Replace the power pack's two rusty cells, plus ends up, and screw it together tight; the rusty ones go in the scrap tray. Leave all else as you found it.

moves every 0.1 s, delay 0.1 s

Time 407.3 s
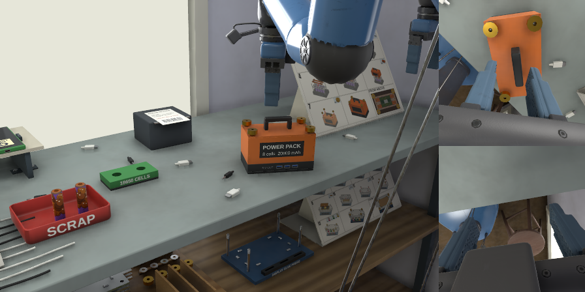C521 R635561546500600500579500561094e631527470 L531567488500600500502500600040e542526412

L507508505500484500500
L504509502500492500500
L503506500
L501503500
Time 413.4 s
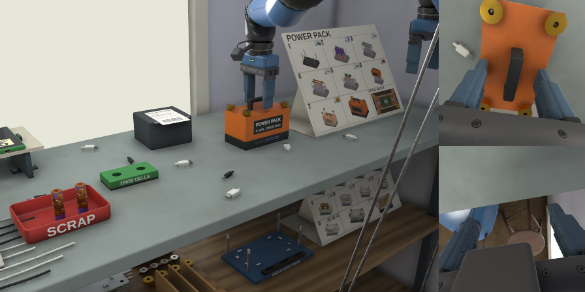C521 R635561546500600500579500561094e631527470 L525579531500600501440500580060e536504453

L502472486
L503471475
L504474466
L504480467
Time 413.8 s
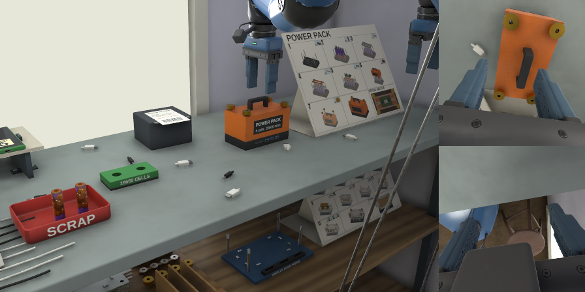C521 R635561547500600500579500561094e631527470 L526567522500600501440499580060e538513442

L503486475
L502492486
L501498495
L500500499
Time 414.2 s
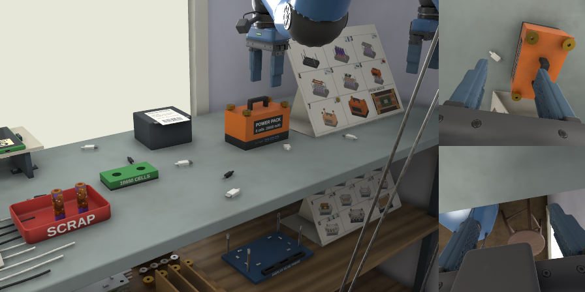C521 R635561546500600500579500561094e631527470 L527563514500600501440499580060e539517436

hold
hold
hold
hold
hold
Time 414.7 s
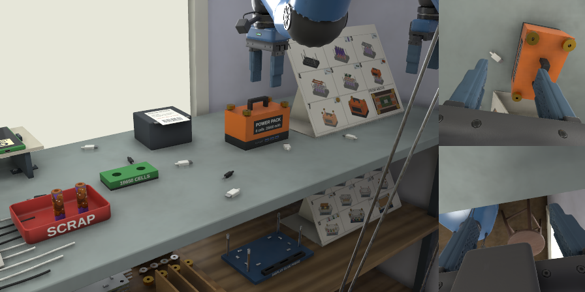C521 R635561546500600500579500561094e631527470 L527563514500600501440500580060e539517436

hold
hold
hold
hold
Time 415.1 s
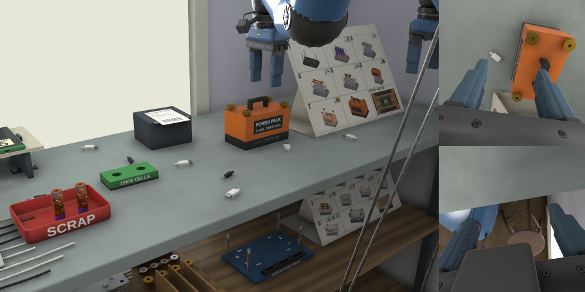C521 R635561546500600500579500561094e631527470 L527563514500600501440500580060e539517436

hold
hold
hold
hold
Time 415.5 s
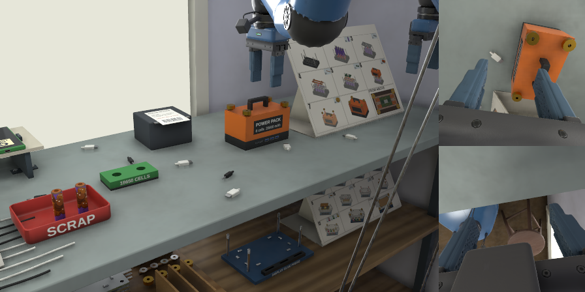C521 R635561546500600500579500561094e631527470 L527563514500600501440500580060e539517436

done
